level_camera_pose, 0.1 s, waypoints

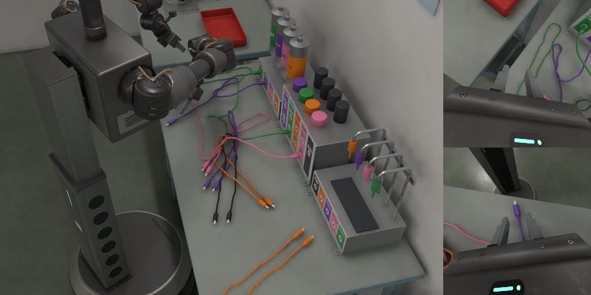R -181 1359 1594, -50 78 -37, -60 0 80, 34. L -186 1262 1886, 45 82 36, 62 0 -78, 34. Base. Camera 1420, 0 70 71, 100 1 0
R455840648450578463440500580034 L453815722545582536562500422034 B500500500

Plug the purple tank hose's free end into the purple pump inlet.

R452845647451579463439499580031 L453815722545582535562500421034
